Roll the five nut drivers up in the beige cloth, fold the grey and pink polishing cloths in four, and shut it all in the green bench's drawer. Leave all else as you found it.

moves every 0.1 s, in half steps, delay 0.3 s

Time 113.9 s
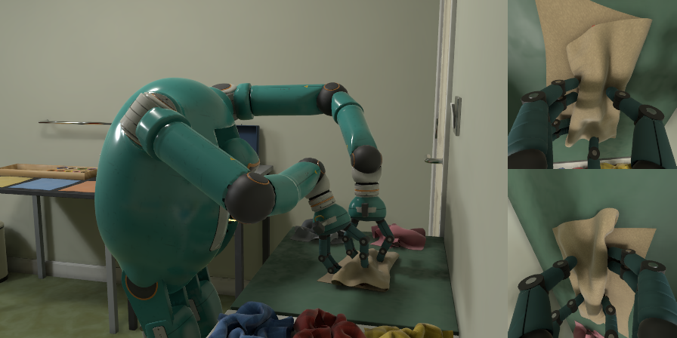C509 R556606562540590480420545540044t500469645i512530647m488531646e499552507 L570607582502599490594495466040t500529645i512472647m488472647e557515654

R495502504504498509500
R497500503506498509500
R496500501506498509500
R496502500505498507500
R496502501502498506500
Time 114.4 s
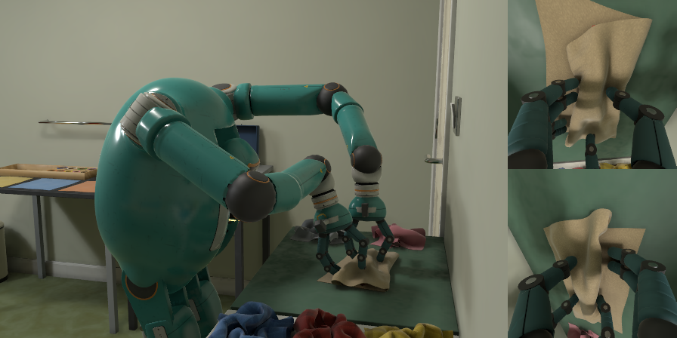C509 R555606563533593484416537541044t500469645i512530647m488531646e499552507 L570607582502599490594495466040t500529645i512472647m488472647e557515654

R496502501502498506500
R497500503502498506500
R498500501502498506500
R498500501
R498500501501500502500
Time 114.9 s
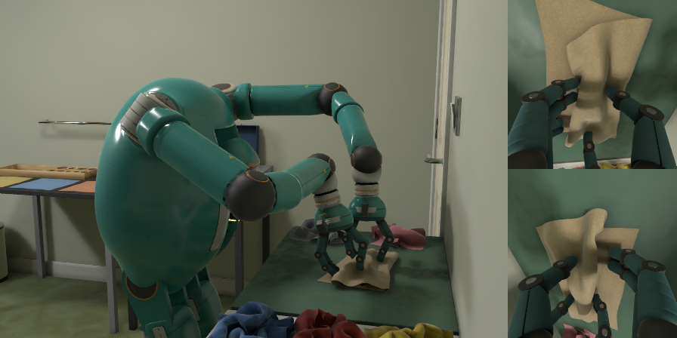C509 R553607563526596488413529540044t500469645i512530647m488531646e499551506 L570607582502599490594495466040t500529645i512472647m488472647e557515654

R498500501501500502500
R500500500
hold
hold
hold
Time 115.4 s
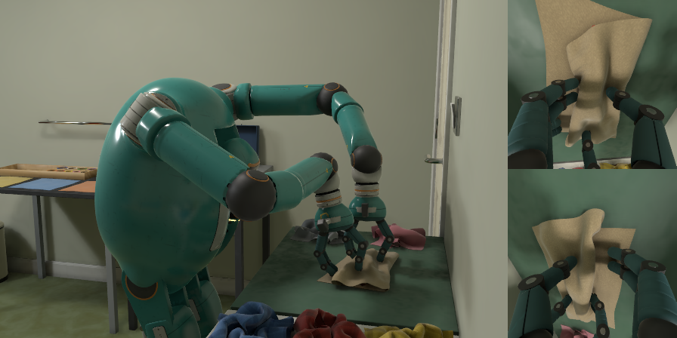C509 R553607564524597489412526539044t500469645i512530647m488531646e499551506 L570607582502599490594495466040t500529645i512472647m488472647e557515654

hold
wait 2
R494494502t500504501i500495500m500496501 L500488500t500499500i500501500m500501500
R489488504 L500476500t500495499i500504499m500504499
R485482506t500505500m500496500 L499466503t500492498i500507498m500506498
R483478507501500502500 L499464509t500491497i500508498m500507498
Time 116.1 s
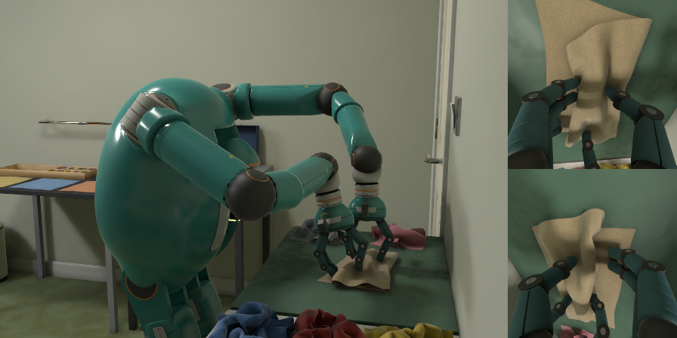C509 R553607563524597489412526540044t500469645i512530647m488531646e499551506 L570607582502599490594495466040t500529645i512472647m488472647e557515654

R486474503502496506500t500507498i500495499m500495499 L499464520503498501500t500500501i500500501m500500501
R490472497504494509500t500501500i500499500m500498500 L499470530t500504502
R494472496505494513500t500499500m500499500 L496474540504498500500i500496501
R494474496505494513500i500502500 L497478546507496502500
R495474493505492513500 L497480548507496502500
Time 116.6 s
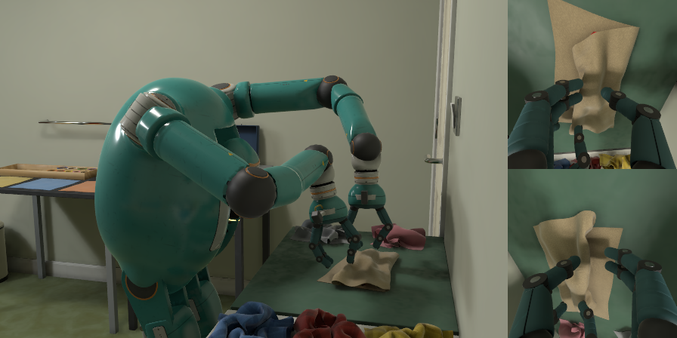C509 R549601565522597491411523538031t500476645i512524646m488525646e499548505 L570598585501600491594496466028t500522644i512478646m488477646e558508659

R495472493505492513500i500501500 L496480549505496502500
R495472493505494513500 L496480549504496500500e497472537
R493474494504494511500 L496482549504496500500e496474534
R495474493504494511500 L496482545505498502500
R496476495504494511500 L496484540505498502500
